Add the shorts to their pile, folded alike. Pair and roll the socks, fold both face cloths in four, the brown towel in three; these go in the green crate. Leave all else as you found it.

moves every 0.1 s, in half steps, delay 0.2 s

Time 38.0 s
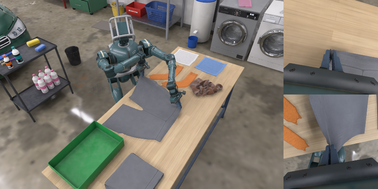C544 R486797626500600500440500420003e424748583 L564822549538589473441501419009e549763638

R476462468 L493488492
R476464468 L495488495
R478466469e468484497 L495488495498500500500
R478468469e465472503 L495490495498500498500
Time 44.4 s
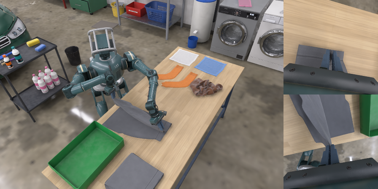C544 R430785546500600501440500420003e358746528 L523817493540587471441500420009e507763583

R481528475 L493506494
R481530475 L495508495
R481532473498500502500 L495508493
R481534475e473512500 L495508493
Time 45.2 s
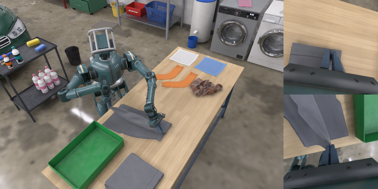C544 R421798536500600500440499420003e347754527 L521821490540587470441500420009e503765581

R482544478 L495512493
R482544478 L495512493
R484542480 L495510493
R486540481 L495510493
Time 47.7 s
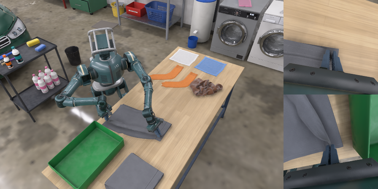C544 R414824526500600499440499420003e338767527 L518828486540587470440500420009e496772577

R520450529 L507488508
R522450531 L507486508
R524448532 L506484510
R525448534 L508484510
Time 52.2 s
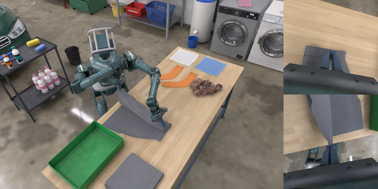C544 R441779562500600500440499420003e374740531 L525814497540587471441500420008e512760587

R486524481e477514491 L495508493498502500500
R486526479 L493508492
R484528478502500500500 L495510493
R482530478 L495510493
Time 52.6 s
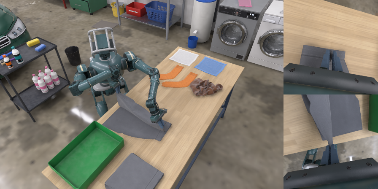C544 R438784558500600500440499420003e369743529 L524815495540586470440500420008e511761586

R482532478500498498500 L493510492
R481534475 L494510490
R481536473 L494512490
R481540473 L494512490
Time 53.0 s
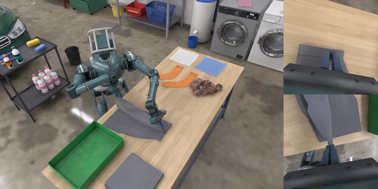C544 R435790554500600501440501420003e365747527 L523817494540587470440500420008e509762585

R479542475 L494514490
R479542473 L494514489
R479544473 L492514488
R479546473 L494514490
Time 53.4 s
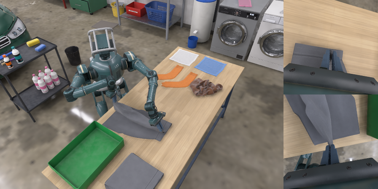C544 R430799548501600501441501419003e359753526 L522820492540587470440500420009e507765583

R479546473e469518500 L494514490
R479544473 L494514490
R481542475 L496514491
R483542476 L496514491
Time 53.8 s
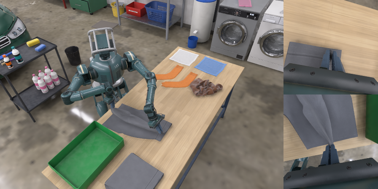C544 R426809543501600501441501419003e352759525 L520823489540586470440500420009e503767581

R483540476 L495514493
R482538478 L495512493
R484538480 L497510493
R486536481 L497512495
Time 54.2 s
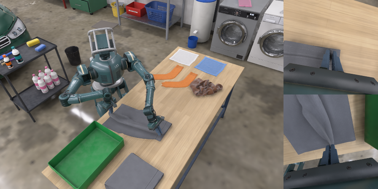C544 R422818537500600501441501419003e347764525 L519826487540586470440500420009e500769579

R488532481 L497512495
R487530483 L499510496
R487528485 L499508496
R488524487 L498508498
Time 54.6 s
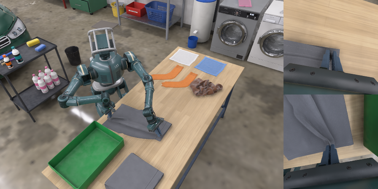C544 R419826533501600501441501419003e343768526 L518828486540586470440500420009e498771578

R492520488 L498508498
R495514493
hold
hold
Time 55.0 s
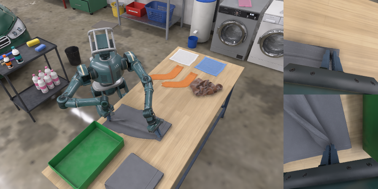C544 R416831530501600501441501419003e341770526 L518830486540586469440500420009e496773577

hold
R497500497500502500510 L498500498500500500509
R495500495500502500513 L497498497500498500510
R495498493 L495498497500498498505
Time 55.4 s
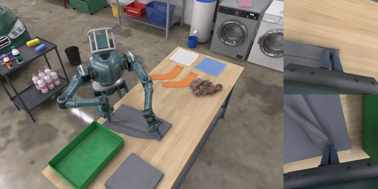C544 R416831530501600501441501419003e341771526 L518830486540586469440500420009e496773577

R495498493500500500509 L497498497500500498504
R495496493 L497500497
R495496493500498500508 L497498497500500500515
R495498493 L497498497
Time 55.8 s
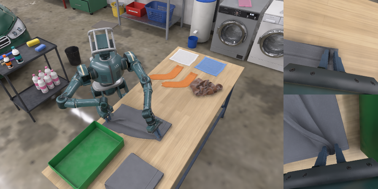C544 R415831528501600501440501420024e339770527 L517830485541586470440500420020e494773576

R495498495 L497498497
R497498497
hold
hold
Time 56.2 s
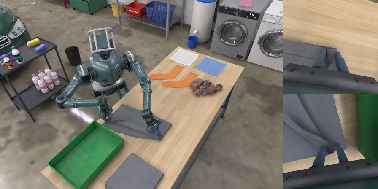C544 R414831527501600501441501419032e338770527 L516829484541586470440500420030e493773575

hold
R497500495 L498500498498500498500
R494500490 L497500493
R490500488 L493500492498500498500
R488500487 L491500492498500498500
R489500485 L490500492497500497500
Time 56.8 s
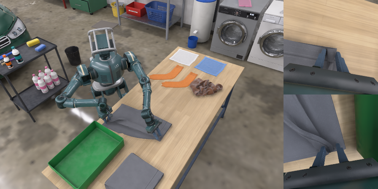C544 R413830526501600501441501419032e338770527 L516829484542585469440500420030e492773575

R489500485500500500497 L490498490497500497500
R489500483500500500497 L488498489497500497500
R487500483 L486498489497500497500
R487494483 L486494491498500498500
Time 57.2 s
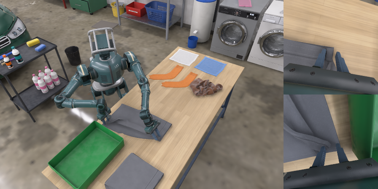C544 R411830523501600501441501419029e335770528 L514829481544584467440500420030e488774574

R487488483 L479488493
R491478484 L478478499
R497470487 L478470506502500502500
R504466493 L485468513505500507500
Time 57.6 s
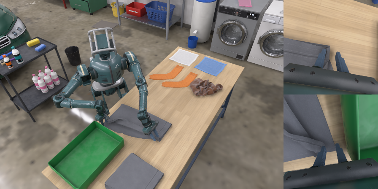C544 R408829519501600501441501419029e333770529 L511828480545583467440500420030e485774573

R509466496e504490499 L486468519510500512500e515468505
R517466498e517478496 L487468524510500512500e521464507
R520464500 L488466526510500512500
R524464503 L494468529508500510500
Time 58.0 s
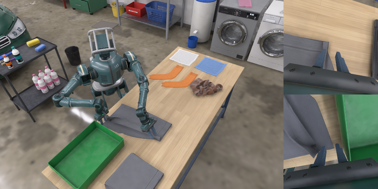C544 R409822517501600501441501419029e333767529 L507821482541586470440500420030e488769574

R524466503 L494468529508500510500
R523470505 L494472527506500510500
R521474505 L497476524507500508500
R514484503 L501486515
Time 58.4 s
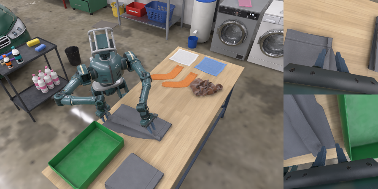C544 R413815518501600501441501419029e338763527 L505814488534591475440500420030e495762577

L499496506
hold
hold
R507502504500508500504 L500500508502502502500
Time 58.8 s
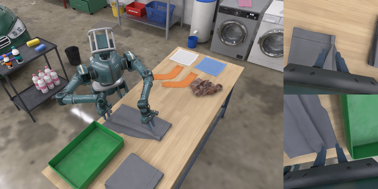C544 R416811518501600501441501419029e341761527 L504811492531593477440500420030e498760578

R513502507500514500507 L501498516502506502500
R518500510500516500500 L502496521502508500500
R518500512500520500504 L500496520504508501503
R520500512500522500500 L499496522505510503500
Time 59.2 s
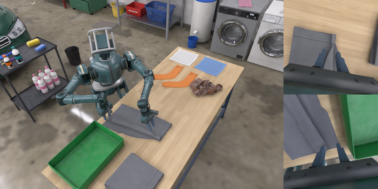C544 R418811519501600501437501423036e342761526 L504811493529593478439500421030e501759580

R522502513500522500504 L500496527505510503500
R524502513500524500500 L500496529505510503500
R524502513500526500505 L498496530505512503500
R526502514500528500500 L499496533505512503500
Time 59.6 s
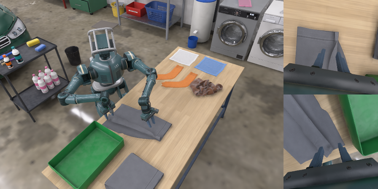C544 R422811522500600500425501433044e346761526 L504810498526594479433502426033e506758583

R527502516500528500506 L499496533505512503503
R527504516500530500500 L499496534505514503500
R528506514500532500505 L498496536505514503500e527488526
R530506515500532500500 L500494537507514506500
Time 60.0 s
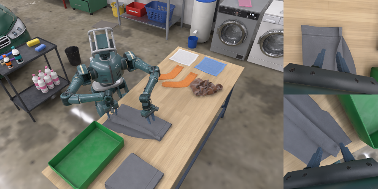C544 R428812525500600500413500450055e352760525 L504810505522595480427503432036e513757588

R530506515500534500506e527492500 L500494539507514506503
R530506515500534500500 L498494538507516504500
R530506515500534500506 L498494538507516504500
R530508513500536500500 L499496541507516504500
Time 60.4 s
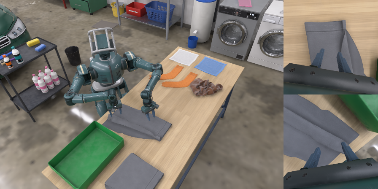C544 R434813528500600500404500473066e358760525 L504808513517597482420503440039e519755594

R530510513500536498506 L499496541507516504503
R528510514500534498500 L500494539507514504500
R526510512500534500505 L499494541507514504500
R528510512500534500500 L497496540507516506500
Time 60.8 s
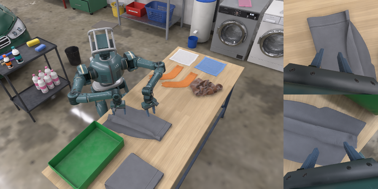C544 R440815531500600500400500499078e365760525 L503807522513598485413504451042e524755600

R528512512500532500505 L498496538507516506503
R527514510500532500500 L500496537507514504500
R527518510500530500504 L498496536507514504500
R529522508500528500500 L499494534507514504500
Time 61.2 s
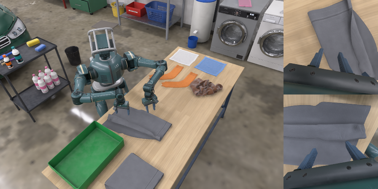C544 R446817534500600500403500524089e371760525 L503806531508599489408503461045e528755605

R527528508500526500504 L501496533505512503500e511492523
R525532507500526498500 L499496533505512503500
R521532507500524498503 L499496533505512503503
R514530503500522500500 L498496528505512503500
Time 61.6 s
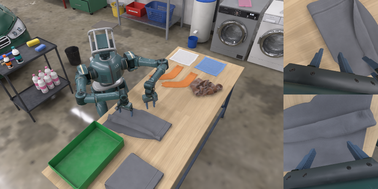C544 R452822536499600500411499545097e378762526 L503805538504600493404502471045e531755610

R508528502500518500500 L498496526505510503504
R504526501500510500500 L499496524506508501500
R500524500 L501498523504508501500
R500520500 L500498520503508503500
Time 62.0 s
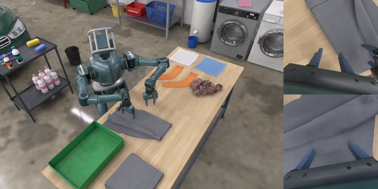C544 R455829537500600500419500559100e381766527 L502804544501600497402501479049e533755614

R500518500 L500498518503506503500
R500512500 L500498510502504500500
hold
L500500500
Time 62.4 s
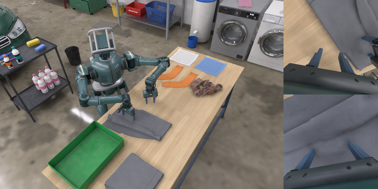C544 R456833537500600500420500560100e381768527 L502804549500600500401500485049e534755617

hold
R498500498
R497500495
R493500492
R492500490
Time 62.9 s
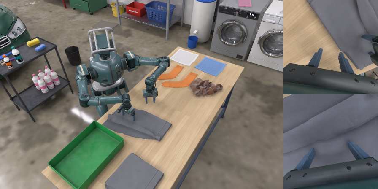C544 R455834537500600500420500560100e381769527 L502804549500600500401500485049e534755617

R490500488
R490500488
R490500488
R489498485
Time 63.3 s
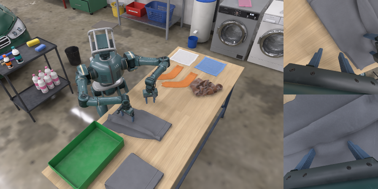C544 R454834535500600500420500560100e380769527 L502804549500600500401500485049e534755617

R487498483
R487498483
R487500485
R487500483
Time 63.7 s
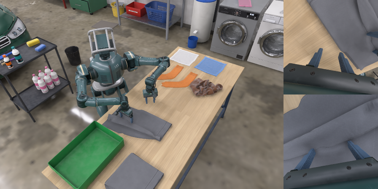C544 R451834531500600500420500560100e376768526 L502804549500600500401500485049e534755617

R485500483
R486500481
R486498481
R484498480
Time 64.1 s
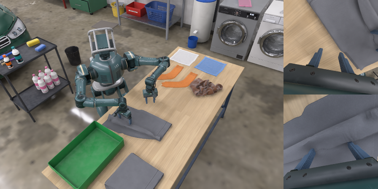C544 R449834528500600500420500560100e374768525 L502804549500600500401500485049e534755617

R484498480
R484500478
R484500478
R484498480
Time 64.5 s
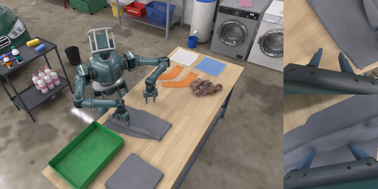C544 R445833523500600500420500560100e370768525 L502804549500600500401500485049e534755617

R482498478e484494499
R483498476e486492499
R483500476
R483498476
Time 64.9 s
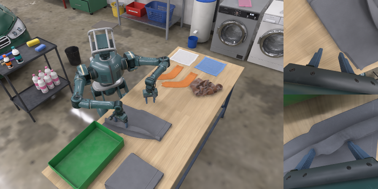C544 R442833519500600500420500560100e367768524 L502804549500600500401500485049e534755617

R482498478
R481500475
R479500473
R479498473
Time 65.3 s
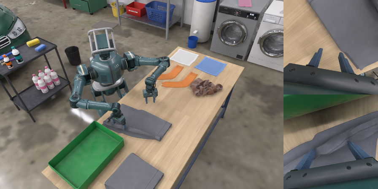C544 R438833514500600500420500560100e364767524 L502804549500600500401500485049e534755617

R479498473
R481498473
R483498476
R488500481
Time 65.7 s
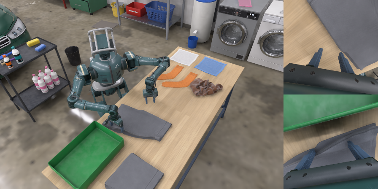C544 R433832508500600500420499560100e361767524 L502804549500600500401500485049e534755617

R495498487
R500496490
R504494493
R505490495
